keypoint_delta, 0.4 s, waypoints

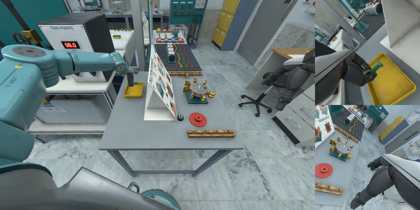R 354 217 250, 0 100 0, 34 0 94, 96, tips 15 -12 123, 21 106 124, 4 106 125. L -179 436 603, -1 100 -1, 0 -1 -100, 2, tips 14 -39 124, 21 -56 125, 2 -56 125. Base. Camera 1364, 0 74 68, 100 0 0

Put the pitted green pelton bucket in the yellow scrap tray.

R500500500t500500500 L500503502501500506501500497t500479491i499512495m503513493 B500500500
